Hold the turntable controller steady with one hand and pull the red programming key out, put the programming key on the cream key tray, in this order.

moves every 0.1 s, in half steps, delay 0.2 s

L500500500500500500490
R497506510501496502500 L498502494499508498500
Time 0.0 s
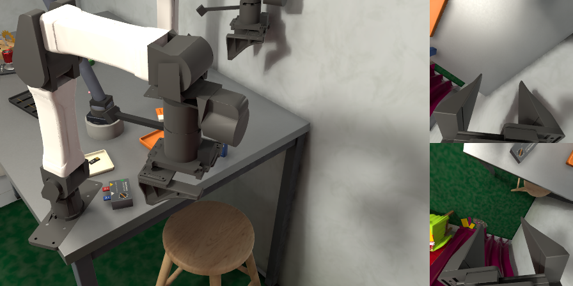C536 R478623382502600499524500597075 L514623525500600500524500597075

R493514523500492503500 L494504482499522496481
R487526541499486508500 L484506467498540494500
R479538555499480511500 L473510453498558491490
R473544562498476514500 L462514446498568488500
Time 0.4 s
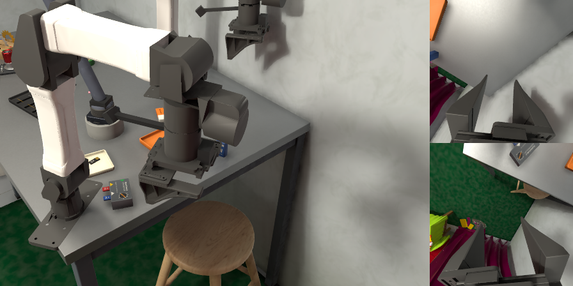C536 R477625386500600499520501598075 L513623522502600499536500593054

R471546564500476516500 L458516441498570488490
R470544562498476517500 L454516439498572488500
R470544559499476518500 L453516438498572488490
R472542555499476518500 L454514439500570487500
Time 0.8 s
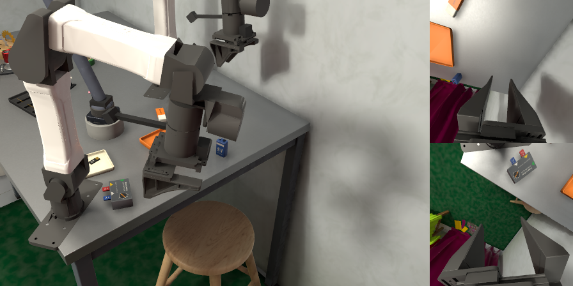C536 R472632396491600499506502600075 L507626513507600496569498572034

R473540552499476521500 L453516438502570486500
R473540550497478522500 L452516436502572486500
R473540547497478522500 L452516436502570486500
R475542548497478522500 L451518435502572486500
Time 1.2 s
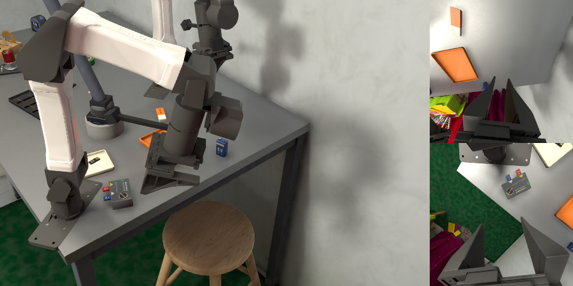C536 R467641408478597496489501599075 L497629500513599491595490529024

R476542547497480522500 L452518436503572488500
R479542545499482521500 L452520436503572488500
R483540539501484520500 L452520436503570485500
R489534532500488516500 L451520435503570485500
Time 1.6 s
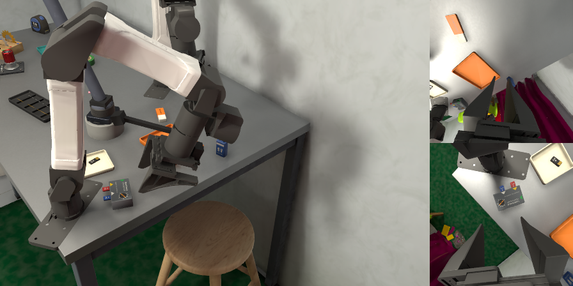C536 R463648417466594492478500598075 L489632489515598486598483488024

R493528521500492510500 L451520435503570485500
R497520512 L456520441502566486500
R498510507500498503500 L461518447503558488500
L469514458503546490500
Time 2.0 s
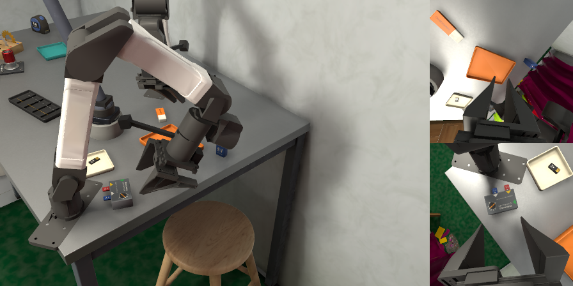C536 R461654422459590490471497596075 L479636476517596479578474443024

L478510469501534492500
L485506481501522494500
L493504491
hold
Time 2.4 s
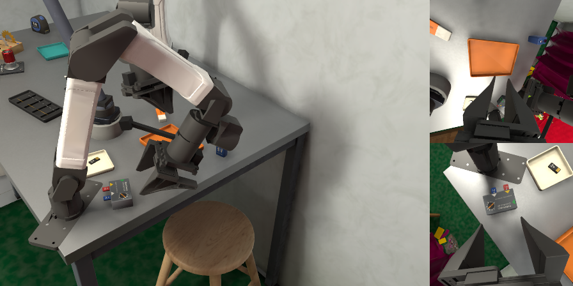C536 R461655422458590489470498595075 L474638470516596476560471426024

hold
R500502500
R498510501500498497500
R497520502502494493500
R495530504503492490500
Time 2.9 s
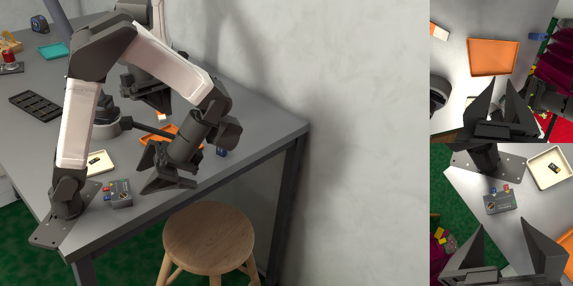C536 R461655422459590489470498595075 L474638469516596476560471425024

R494534502501492492500
R491530502499494493500
R489522499
hold
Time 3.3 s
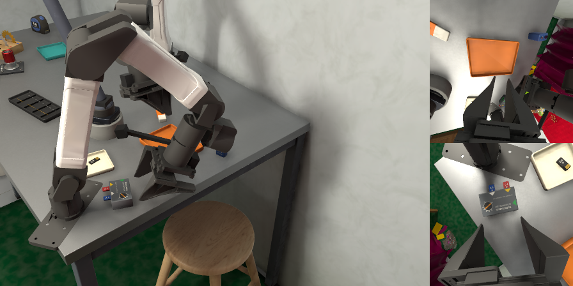C536 R459661423464592488466499594075 L474638469516596476560471425024

hold
R500502500
hold
hold
R496500498
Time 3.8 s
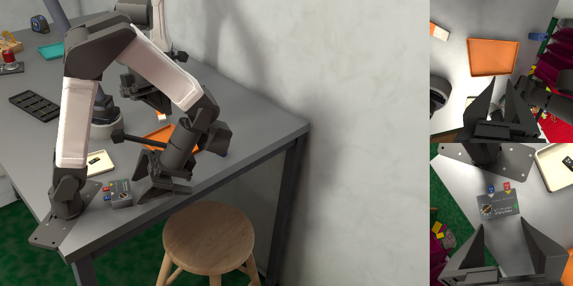C536 R458662423464593488465499594075 L474638469516596476560471425024

R490500497502500499500
R485500494
R482500494
R483498495
R486500496
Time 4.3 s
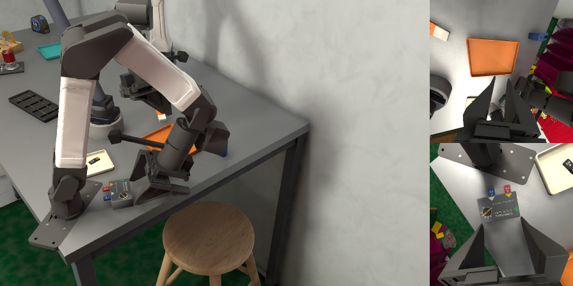C536 R457662422465593489465498594075 L474638469516596476560471425024

hold
hold
hold
R500500500500500500460
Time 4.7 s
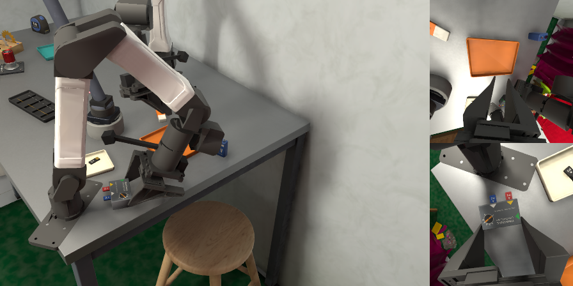C536 R454662422465593488465499594075 L474638469516596476560471425024

R501500502500500500460
R501500502502500499460
hold
R501494502500502500500 L499500493499504498500
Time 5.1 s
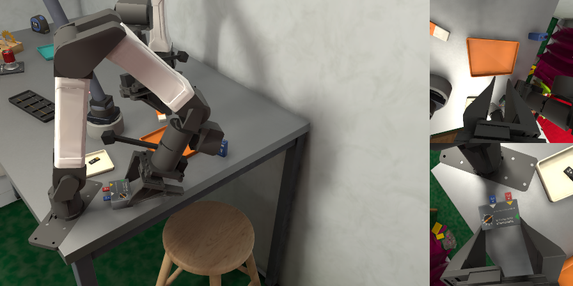C536 R454662422465593488465499594070 L474638469516596476560471425024

R505484503500506500500 L492502483499512496500
R512476508500516500500 L486504473499520493500
R518474514501526502500 L478506466500530490500
R524478517502534503500 L473508463500536487500
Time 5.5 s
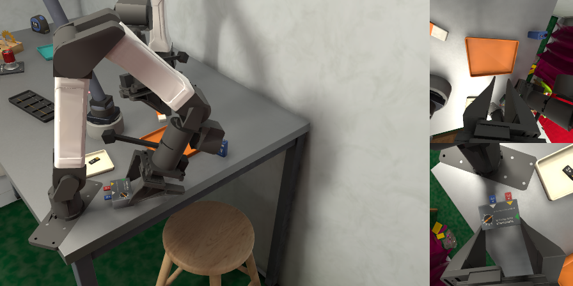C536 R455661422465593489467499594070 L473638468516596475557470423024

R526486517502538503500 L470510460500538487500
R525492519502538503500 L470510460500538487500
R526496520502538503500 L470512460501538489500
R525500519502538503500 L472512461501538492500
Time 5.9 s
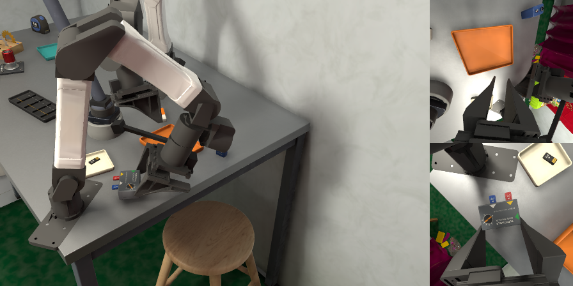C536 R460658425464593498488497599070 L468640461518594471535467412024

R525506519502538503500 L472514461501538492500
R524510517502536503500 L473514463501538492500
R520514515502530503500 L475516461502538493500
R514516512502524503500 L476518460502540493500
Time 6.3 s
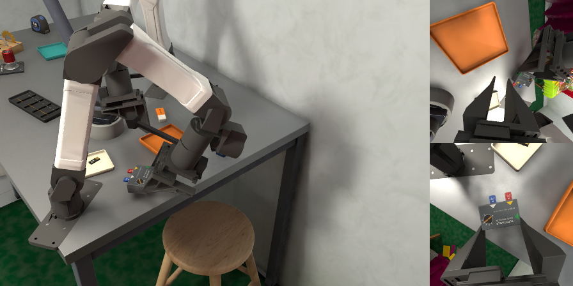C536 R466659428465593509512495599070 L462642454516593468510466406024

R509518508501516502500 L475520459502540493500
R505514506 L479520461501538494500
R500508503501504502500 L483522462502534496500
L488522466502526499500
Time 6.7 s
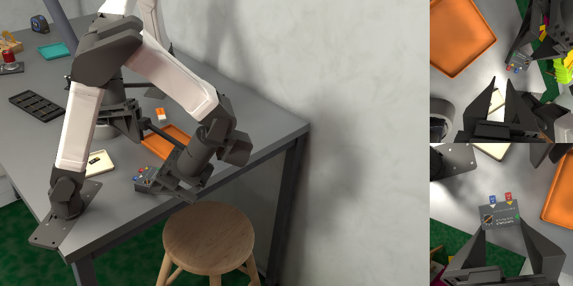C536 R468662430466593514525495597070 L459645448512593466488467406024

R501502502 L495524471502518499500
L499518480500510500500
L501510489
hold
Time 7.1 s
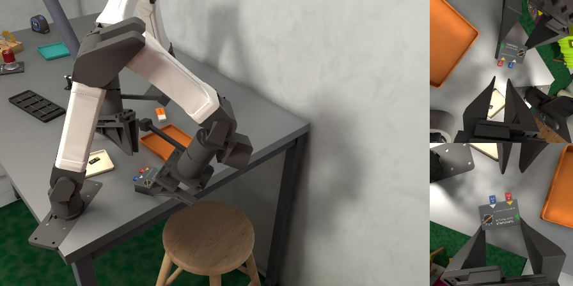C536 R468662430465592515527495596070 L457650441508593465471469410024

hold
hold
R520514499498500488500 L506510498
R537524499498500478500 L513520497501502502500
R556534496498498468500 L519530495503502500500
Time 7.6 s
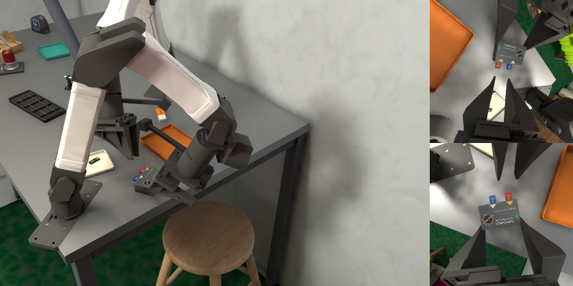C536 R468662430465593515527495596070 L457651440507593465470469410024

R569540497496496463500 L519534492503500500500
R572540497496496463500 L515536490
L509532493
L505526493
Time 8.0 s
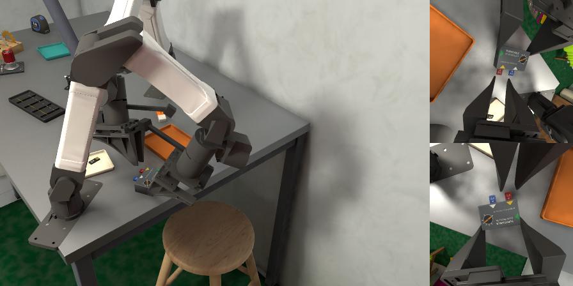C536 R469663430468594513527496596070 L460655439507594466470470410024

L503518495
L502510496
hold
hold
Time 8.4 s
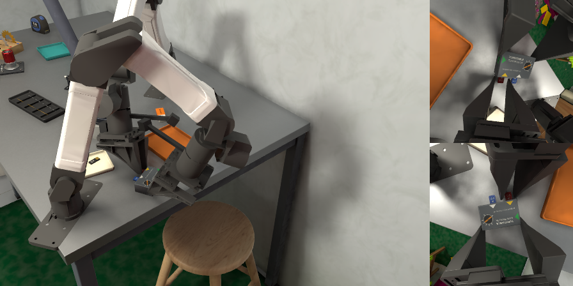C536 R469663430468594513527496596070 L461660438507594466470470409024

L499502498500502500485
L497504500500504500500
L487504500501506504500
L475508504502506509500
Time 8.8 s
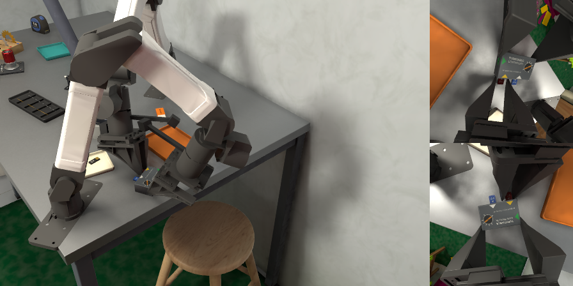C536 R469663430468594513527496596070 L461660438507594467470470410012

L465510507503508513497
L455512510505510516500
L450514511505512516500
L450512511
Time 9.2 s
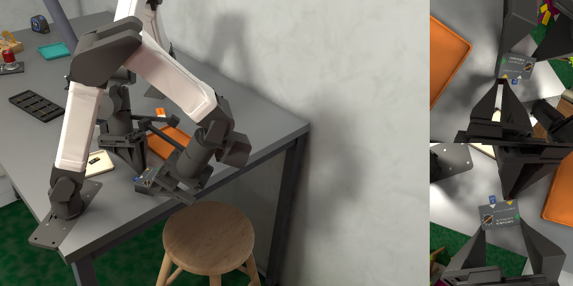C536 R469663430468594513527496596070 L460660438506594466468470410011

L456512509505506516500
L469508506503498510500
L492500503500492500500
L507494502498494491500
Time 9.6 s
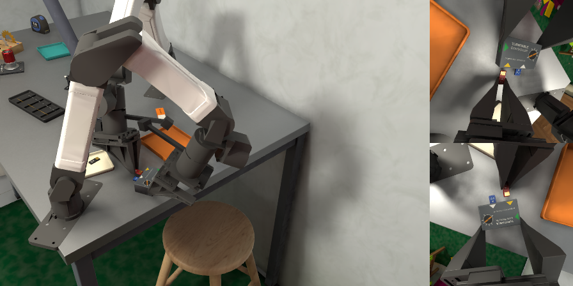C536 R469663430468594513527496596070 L454662440500595468467470411011

L510494503497496490500
L506498501
hold
hold
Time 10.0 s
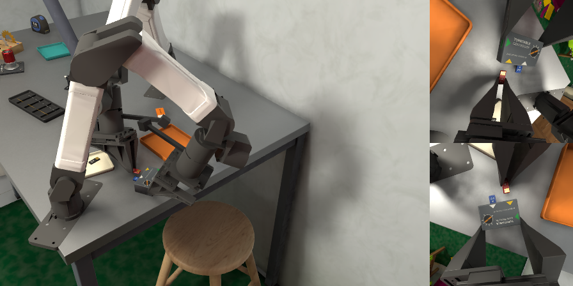C536 R469663430468594513527496596070 L454661440505594467469470410011

R554530498500496474500 L500498500
R536520500502498483500 L497494500
R517510502503498495500 L491486502501500502500
R502500503504498502500 L487476503504502502500
R500490500501494502500 L479470506509506505500
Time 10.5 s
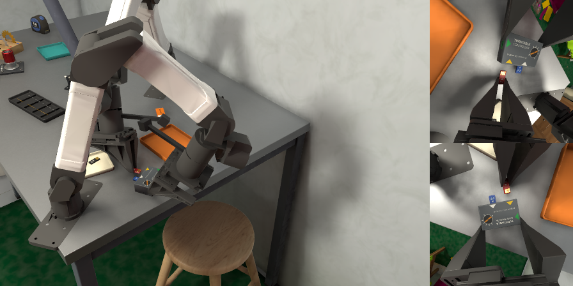C536 R469663430467593514528495596070 L454660440505594467469470410011

R499480496502488499500 L472468507512508508500
R491476489499478498500 L469472509513508510500
R480476485499470498500 L468478508515508509500
R472484481498464501500 L469486509516510510500
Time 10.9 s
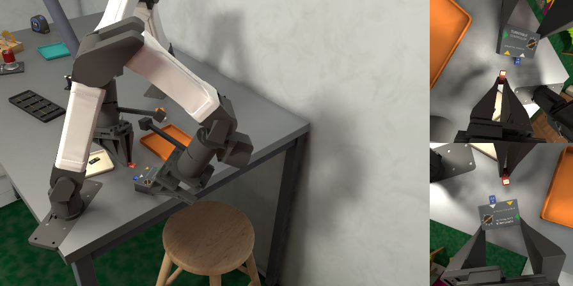C536 R468660429465593513523495597070 L450655441501596472467474409011

R467490481498462501500 L469488509516512510500
R465494482498462501500 L467492510516512510500
R464498480496462501500 L466496512513512510500
R464504480496462501500 L463500511513512510500
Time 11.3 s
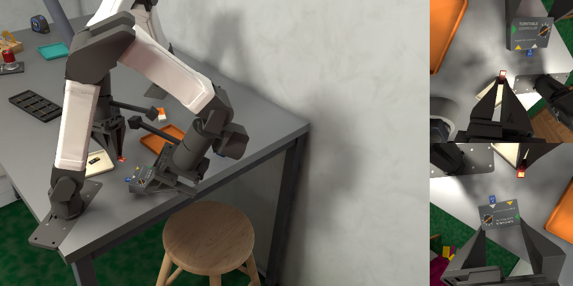C536 R464658426464593504500496600070 L444652443493598482462480410011

R465508482497464500500 L462504513512512508500
R468512485498468501500 L467512510509508508500
R473516488498474501500 L475516510507506505500
R481518489498480501500 L485512507
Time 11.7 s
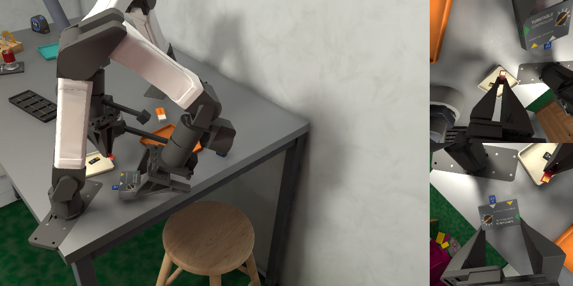C536 R457659423464593494477498597070 L438652445486599490457485411011

R487518493498488501500 L494508502501502502500
R493512495 L498504501
hold
R499502498500498500500
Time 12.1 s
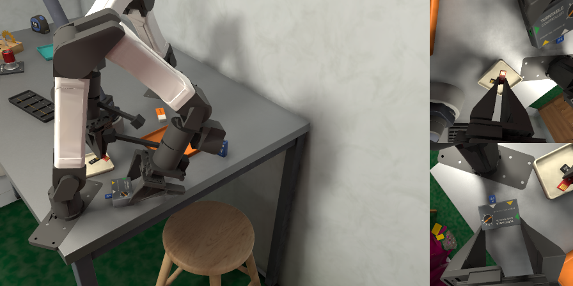C536 R455662422465593489467498594070 L435654446484598492455486412011

hold
R499502498500498500510 L500504500
L498516501
L495528504501498502500
L497530502
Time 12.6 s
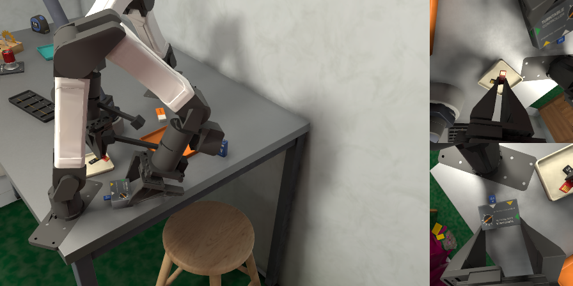C536 R454662422464593489466499594075 L435655446484598493455486412011

L497526502
L497516500
hold
hold
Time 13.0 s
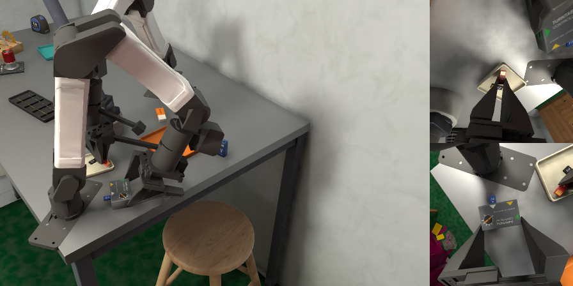C536 R454662422464593489466498594075 L435659446484598493456486411011

hold
L498502501500498500508
hold
hold
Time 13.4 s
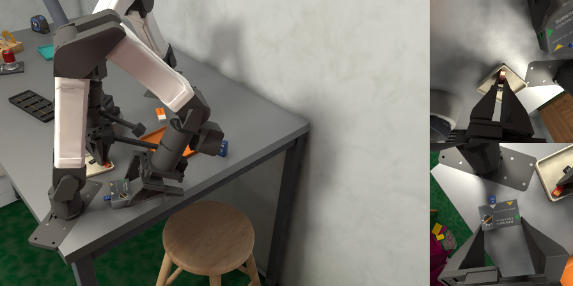C536 R454662422464593489466498594075 L435660446484598493456486411015

hold
R508498501 L500490500
R519492505 L500472500
R533480509500500497500 L494446499497502502500
R547466511501500494500 L490418500488502504500
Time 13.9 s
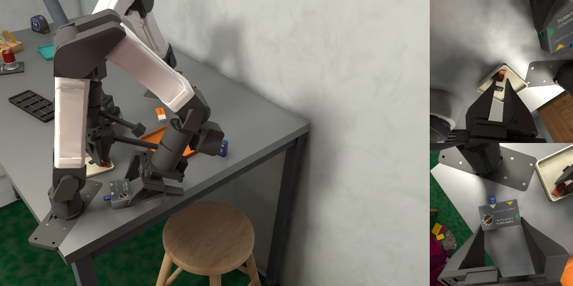C536 R455662422465593489466498594075 L435659446484598493457486411019

R560450511504502489500 L487412500482504506521
R571438512508504481500 L486424501479504506500
R571434512507506477500 L489448499484502505500
R563440511507504477500 L493474501
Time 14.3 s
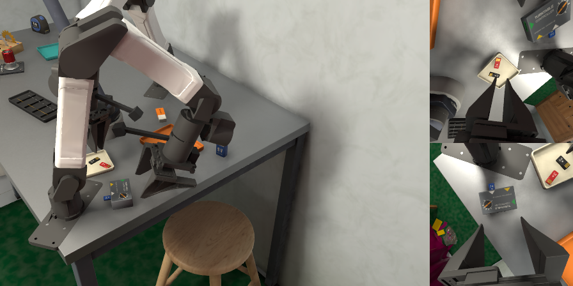C536 R462657424468594490466499594075 L433647446481597487456480412028

R545456508505504483500 L497490500496500501500
R524476504504502492500
hold
hold
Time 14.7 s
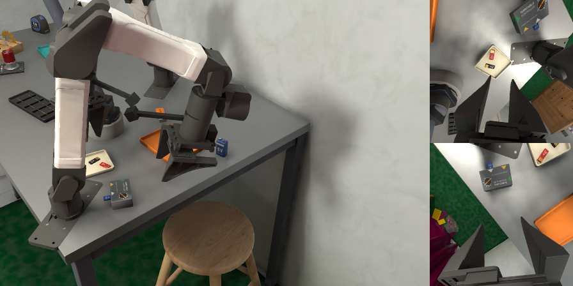C536 R475645426482598495469499595075 L432640446479596480455473415040

hold
hold
hold
hold
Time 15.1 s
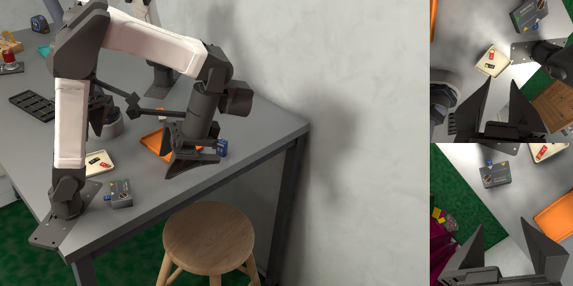C536 R475645426483598495469499595075 L432640446479596480455472415040

hold
hold
hold
hold
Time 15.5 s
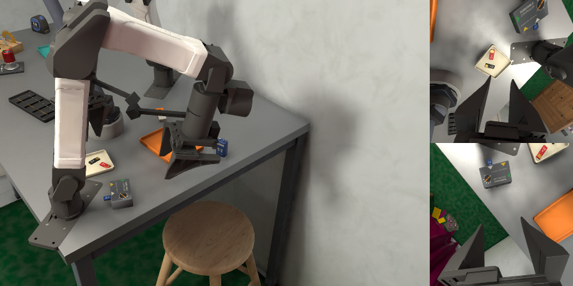C536 R475645426483598495469499595075 L432640446479596480455472415040

done
